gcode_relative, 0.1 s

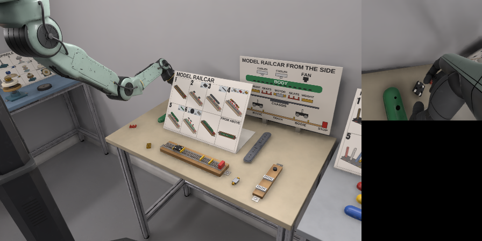R 751 198 43, -3 -2 -100, 77 -63 -1, 29, tips 22 23 129, 22 90 130, 8 52 89, -13 48 80. Base. Camera -63 -879 723, 49 71 -51, 78 -62 -12

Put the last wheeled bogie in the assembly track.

G91 G1 X5.3 Y-6.2 Z-2.8 A0.5 B-0.6 C-1.0 S29.0
